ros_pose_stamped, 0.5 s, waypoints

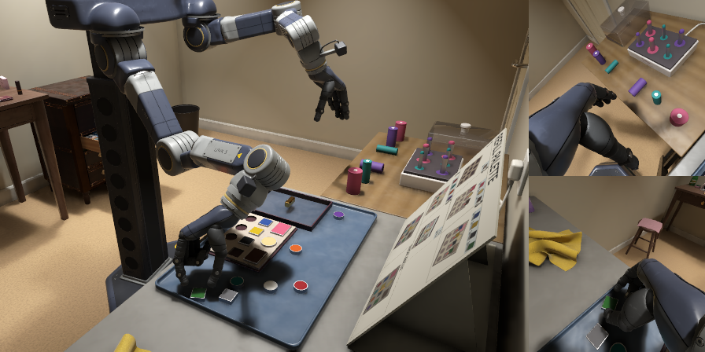R 480 -570 38, 13 -47 -87, -95 -30 2, 19, tips 15 23 124, 15 71 126, 6 43 74, -10 40 66, -21 39 59. L 584 5 182, 7 -22 -97, -47 -87 16, 96, tips 15 12 123, 21 -106 124, 4 -106 125, -13 -107 122, -28 -104 102. Base. Camera 795 -1065 529, -32 84 -44, 93 36 1
right_pose: {position: {x: 0.4805, y: -0.5701, z: 0.0382}, orientation: {x: 0.783, y: -0.569, z: 0.199, w: 0.155}}
right_gripper: {position: 0.0194}
right_thumb: {thumb_x: 0.0155, thumb_y: 0.0227, thumb_z: 0.1244}
right_index: {index_x: 0.0150, index_y: 0.0712, index_z: 0.1255}
right_middle: {middle_x: 0.0064, middle_y: 0.0431, middle_z: 0.0738}
right_ring: {ring_x: -0.0096, ring_y: 0.0399, ring_z: 0.0660}
right_little: {little_x: -0.0214, little_y: 0.0393, little_z: 0.0595}
left_pose: {position: {x: 0.5838, y: 0.0047, z: 0.1823}, orientation: {x: 0.965, y: -0.237, z: 0.059, w: 0.098}}
left_gripper: {position: 0.0960}
left_thumb: {thumb_x: 0.0150, thumb_y: 0.0120, thumb_z: 0.1231}
left_index: {index_x: 0.0211, index_y: -0.1057, index_z: 0.1242}
left_middle: {middle_x: 0.0040, middle_y: -0.1062, middle_z: 0.1253}
left_ring: {ring_x: -0.0126, ring_y: -0.1069, ring_z: 0.1216}
left_little: {little_x: -0.0282, little_y: -0.1044, little_z: 0.1022}
base: {forward: 0.0000, left: 0.0000, turn_left: 0.000}

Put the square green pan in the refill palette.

right_pose: {position: {x: 0.4827, y: -0.5730, z: 0.0263}, orientation: {x: 0.780, y: -0.573, z: 0.198, w: 0.156}}
right_gripper: {position: 0.0192}
right_thumb: {thumb_x: 0.0156, thumb_y: 0.0226, thumb_z: 0.1244}
right_index: {index_x: 0.0148, index_y: 0.0711, index_z: 0.1255}
right_middle: {middle_x: 0.0063, middle_y: 0.0432, middle_z: 0.0741}
right_ring: {ring_x: -0.0096, ring_y: 0.0398, ring_z: 0.0659}
right_little: {little_x: -0.0208, little_y: 0.0392, little_z: 0.0591}
left_pose: {position: {x: 0.5837, y: 0.0049, z: 0.1824}, orientation: {x: 0.965, y: -0.237, z: 0.060, w: 0.098}}
base: {forward: 0.0001, left: 0.0000, turn_left: 0.000}
